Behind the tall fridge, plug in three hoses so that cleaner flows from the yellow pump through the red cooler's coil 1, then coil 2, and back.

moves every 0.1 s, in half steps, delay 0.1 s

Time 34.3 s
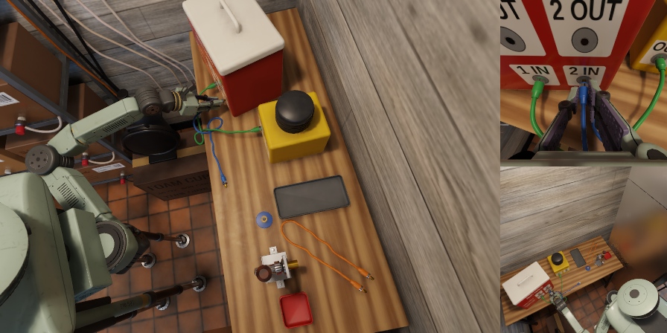C570 R448704387570562535545500411016e327675321

R515500504503500496500
R523500506
R529500505504502494500
R533500508
R529500505504502494500
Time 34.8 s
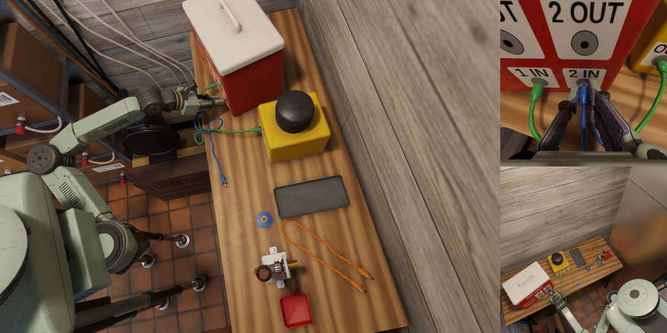C570 R450704388570561536545500411016e328675323

hold
R527498505502502495500
R525498505500502500500
R513500503
R499500498501500497500e492500493
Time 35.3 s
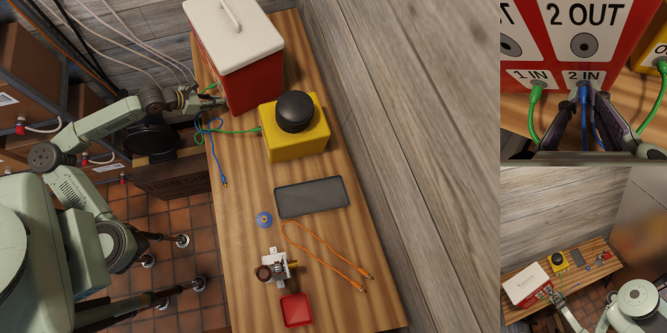C570 R450704388569563535545500411016e329674323

R496502497e491498491
Re496500496
hold
hold
R500500500500500500500
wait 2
